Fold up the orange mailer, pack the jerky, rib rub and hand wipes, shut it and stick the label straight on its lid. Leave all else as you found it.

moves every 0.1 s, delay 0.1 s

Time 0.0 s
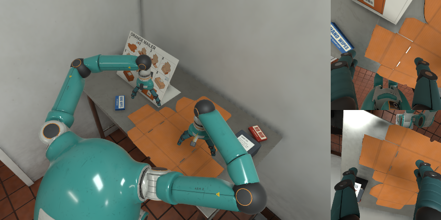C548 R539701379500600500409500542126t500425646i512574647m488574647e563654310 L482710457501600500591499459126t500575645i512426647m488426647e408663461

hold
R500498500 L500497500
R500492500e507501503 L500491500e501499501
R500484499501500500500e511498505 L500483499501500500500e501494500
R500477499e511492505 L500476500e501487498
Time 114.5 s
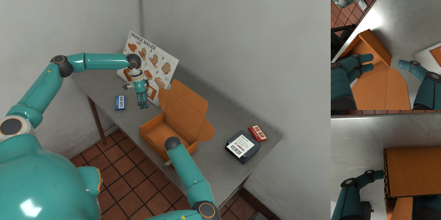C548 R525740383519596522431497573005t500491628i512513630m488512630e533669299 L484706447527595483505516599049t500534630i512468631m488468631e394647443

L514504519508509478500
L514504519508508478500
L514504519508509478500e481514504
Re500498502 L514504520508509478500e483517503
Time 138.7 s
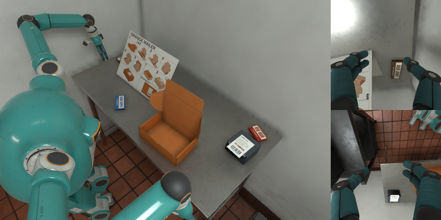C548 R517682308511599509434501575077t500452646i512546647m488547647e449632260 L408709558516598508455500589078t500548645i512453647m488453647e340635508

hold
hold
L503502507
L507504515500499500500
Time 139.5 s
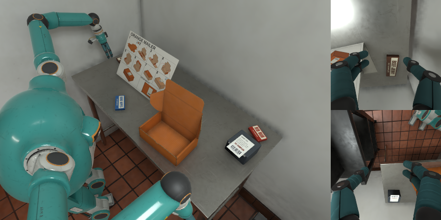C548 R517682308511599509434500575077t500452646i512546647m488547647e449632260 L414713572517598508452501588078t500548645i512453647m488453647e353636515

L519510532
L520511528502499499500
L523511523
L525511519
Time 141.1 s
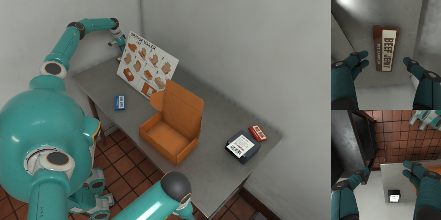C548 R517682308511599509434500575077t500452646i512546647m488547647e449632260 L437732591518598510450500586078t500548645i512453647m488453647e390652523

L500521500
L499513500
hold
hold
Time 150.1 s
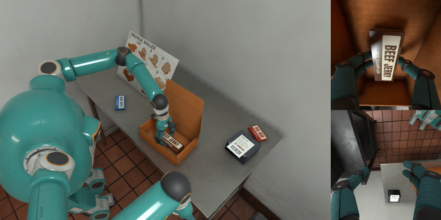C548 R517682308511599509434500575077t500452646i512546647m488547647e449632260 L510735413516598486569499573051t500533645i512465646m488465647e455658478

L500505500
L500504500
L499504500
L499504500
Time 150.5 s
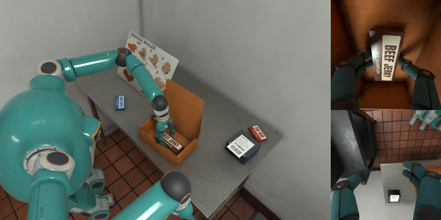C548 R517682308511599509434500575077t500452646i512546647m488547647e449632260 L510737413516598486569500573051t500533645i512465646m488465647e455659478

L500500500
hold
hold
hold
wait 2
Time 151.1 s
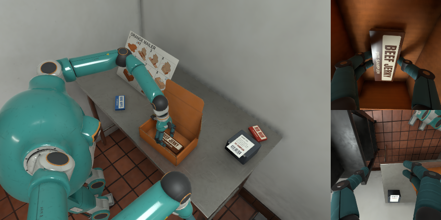C548 R517682308511599509434500575077t500452646i512546647m488547647e449632260 L509737413516598486569500573051t500533645i512465646m488465647e455659478

Lt500487497i500511498m500512498
Lt500501500i500501500m500501500
Lt500501500i500499500m500499500
Lt500502500i500497500m500497500
Lt500502500i500496500m500496500
Lt500504500i500495500m500495500
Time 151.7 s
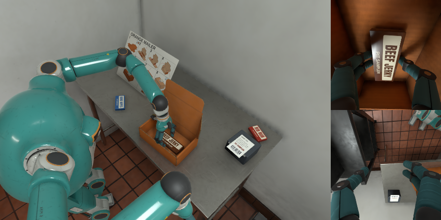C548 R517682308511599509434500575077t500452646i512546647m488547647e449632260 L510737413516598486569500573058t500537645i512463646m488462647e455659478

Lt500505500i500495500m500497500
Lt500503500m500499500
hold
Li500500501
hold
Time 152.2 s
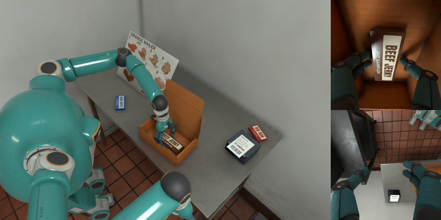C548 R517682308511599509434500575077t500452646i512546647m488547647e449632260 L510737413516598486569500573065t500541645i512459647m488460647e455659478

hold
L500491500
L500480500
L499468500i500501500
L499461500
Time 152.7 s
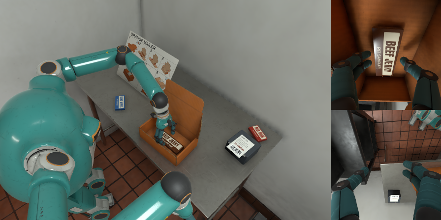C548 R517682308511599509434500575077t500452646i512546647m488547647e449632260 L509729413516598486569499573065t500541645i512459647m488460647e454655479

L499456499
L497457500501500501500e496474501
L485465502500497501500e492475507
L471473505500493501500e487478516
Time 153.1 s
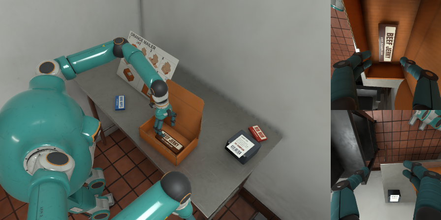C548 R517682308511599509434500575077t500452646i512546647m488547647e449632260 L506711413516598486567500574064t500541645i512460647m488460647e452644481

L458481508500491502500e483481521
L451486509500489502500e480483523
L452488512499486502500e478484523
L456491516499484503500
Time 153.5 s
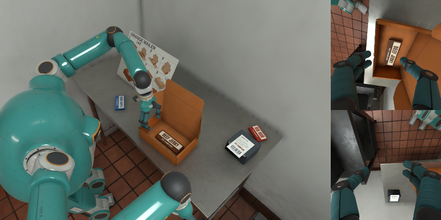C548 R517682308511599509434500575077t500452646i512546647m488547647e449632260 L487704417516598488554501584064t500541645i512460647m488460647e443636491

L463494521499480504500
L472495526500477504500
L476496529500476504500
L477497529499475504500
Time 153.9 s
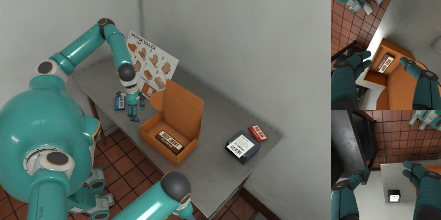C548 R517682308511599509434500575077t500452646i512546647m488547647e449632260 L473701428515599493523504597064t500541645i512460647m488460647e433632500

L478498529499475504500
L479498530500475504500e472492517
L481498531500475504500
L484498531499475503500
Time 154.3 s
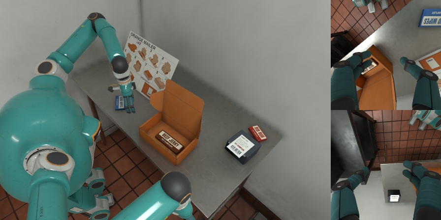C548 R517682308511599509434500575077t500452646i512546647m488547647e449632260 L464700442512599497484505599064t500541645i512460647m488460647e420630508

L489500532499475504500
L494501534500475504500
L500502534500475503500
L502502535500475503500
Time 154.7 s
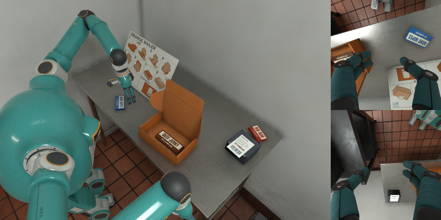C548 R517682308511599509434500575077t500452646i512546647m488547647e449632260 L461700456508600499449505586064t500541645i512460647m488460647e408631514

L503502536500475504500
L503503536499475504500
L504503536500475503500e484500505
L504502534500476503500
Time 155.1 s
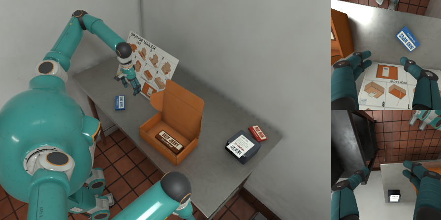C548 R517682308511599509434500575077t500452646i512546647m488547647e449632260 L462702472502600500420502560064t500541645i512460647m488460647e401632517

L503501527500480502500
L502501520500486502500
L501501511500493501500
hold
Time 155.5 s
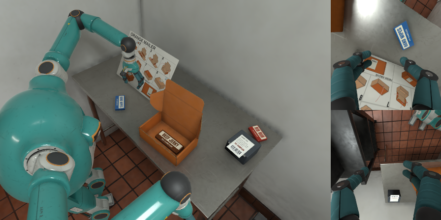C548 R517682308511599509434500575077t500452646i512546647m488547647e449632260 L463702481499600500409500541064t500541645i512460647m488460647e398633518

hold
hold
B500499501
B500497506
B499494512
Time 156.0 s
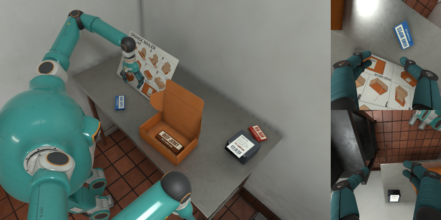C548 R517682308511599509433501575077t500452646i512546647m488547647e450632260 L462702481500600500408500540064t500541645i512460647m488460647e397633517

B499490519
B499486526
B499483532
B499480537
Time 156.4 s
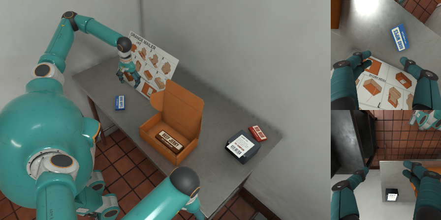C548 R524682312510599510428501569077t500452646i512546647m488547647e461632260 L456702481500600500406500533064t500541645i512460647m488460647e388633512

B498477542
B498475547
B498473552
B499470557
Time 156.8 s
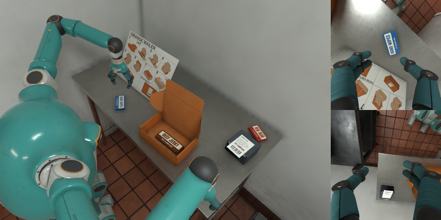C548 R536682322509599511419501558077t500452646i512546647m488547647e481632260 L444702479500600500402500519064t500541645i512460647m488460647e373633500

B499468561
B499466564
B498464568
B498463570
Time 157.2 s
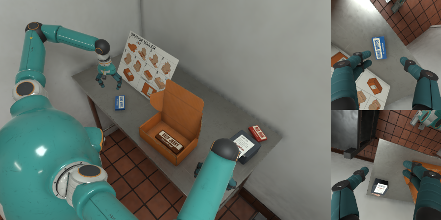C548 R550682337506599512409500541077t500452646i512546647m488547647e508632266 L429702474500600500400500500064t500541645i512460647m488460647e355633480

B499462571
B499462572
B499461573
B498461574
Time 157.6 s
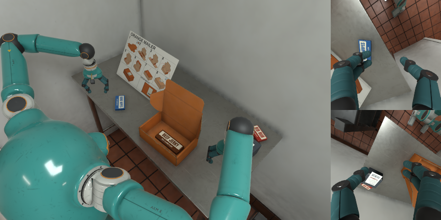C548 R562682357503599514402500520077t500452646i512546647m488547647e536632279 L414702464500600500402500478064t500541645i512460647m488460647e340633454

B498461573
B499463571
B499463570
B499464567
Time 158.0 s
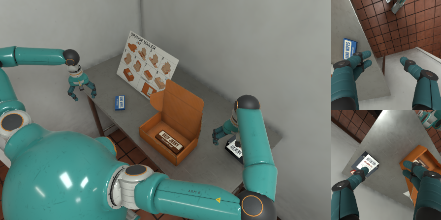C548 R569682380500599514400500498077t500452646i512546647m488547647e561632298 L401702451500600500410500457064t500541645i512460647m488460647e331633426

B498466564
B498468561
B498469558
B499472554
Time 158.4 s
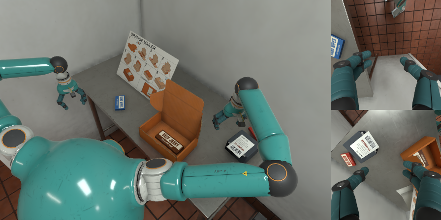C548 R571682400498599514402500479077t500452646i512546647m488547647e578632318 L393702438500600500419500441064t500541645i512460647m488460647e329633400

B499474549
B499477544
B498480538
B498483532
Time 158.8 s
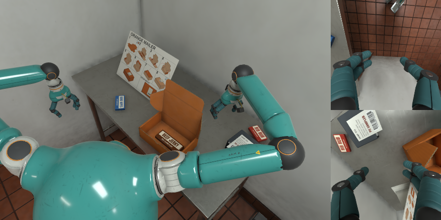C548 R570682415496599513406500466077t500452646i512546647m488547647e589632334 L388702428500600500428500430064t500541645i512460647m488460647e330633382

B499486526
B499490520
B499493514
B500496507
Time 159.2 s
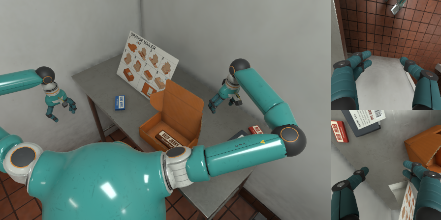C548 R569682421495599513408500460077t500452646i512546647m488547647e592632342 L387702423500600500433500426064t500541645i512460647m488460647e332633373

hold
hold
hold
hold
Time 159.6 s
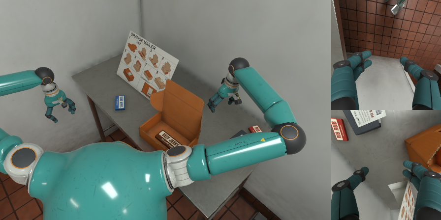C548 R568682422495599513408500460077t500452646i512546647m488547647e593632343 L386702423500600500433500426064t500541645i512460647m488460647e332633373

hold
R510505501
R521510502500501500500t500505500i500497500m500497500
R534516503499502500500t500502500i500499500m500498500
R544521504499503500500t500506500i500496500m500496500
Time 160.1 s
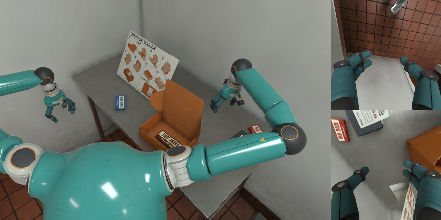C548 R574685422495599513408500461075t500454646i512545647m488546647e593632342 L386702423500600500433500426064t500541645i512460647m488460647e332633373

R549523505499503500500t500499500i500500499m500500499
R549524505499503499500i500501500m500501500
R548524505499503499500i500501500m500501500
R548523504500503499500
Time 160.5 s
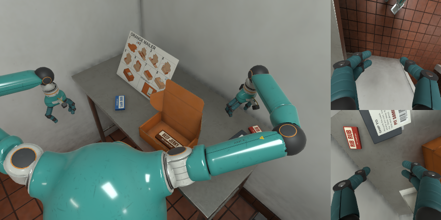C548 R596695424495599511406499465073t500454646i512545647m488545646e593634344 L387702423500600500433500426064t500541645i512460647m488460647e332633373

R548523504500503499500
R547524504499503499500
R543525504499503499500
R537526503
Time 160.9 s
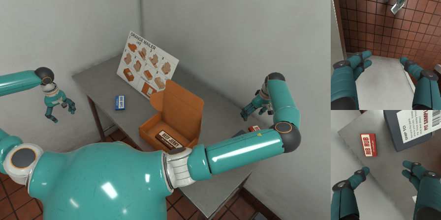C548 R617705426496599510405499469074t500454646i512545647m488545647e595642351 L387702423500600500433500426064t500541645i512460647m488460647e332633373

R527528501500501499500
R517530499
R510525499
R506517499
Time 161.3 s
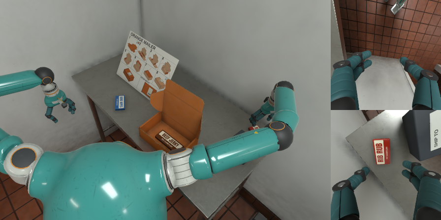C548 R627718426497599510405500470074t500454646i512545647m488545647e595648356 L387702423500600500433500426064t500541645i512460647m488460647e332633373

R503509499
R501502500
hold
hold
hold
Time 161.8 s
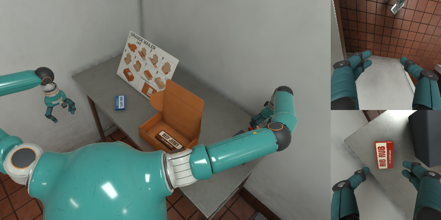C548 R628721426497599510404500470074t500454646i512545647m488545647e595649356 L387702423500600500433500426064t500541645i512460647m488460647e332633373

R500505500
R501511501
R502520502500501500500
R502526502
R501526501
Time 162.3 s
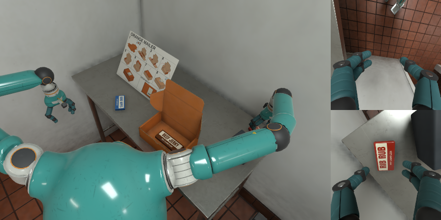C548 R629727427497599510404500471074t500454646i512545647m488545647e595653358 L387702423500600500433500426064t500541645i512460647m488460647e332633373

R501523501e499508507
R501521500500500500500
R500518501
R500511500
